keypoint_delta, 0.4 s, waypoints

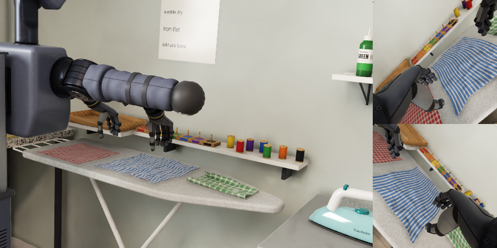R -85 391 1577, 2 100 5, 28 -5 96, 53, tips 15 13 124, 21 81 126, 4 81 125, -12 82 121, -28 84 109. L -280 391 1704, 3 100 4, -68 5 -73, 52, tips 15 -14 125, 21 -80 125, 4 -81 126, -13 -82 122, -28 -83 110. Base. Camera 1403, 1 19 98, 100 -7 0

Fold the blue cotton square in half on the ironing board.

R497616493499500505499501496t500500500i500500500m500500500r500500500l500501500 L508616493503500504496500498t500500500i500499500m500499500r500500500 B500500500
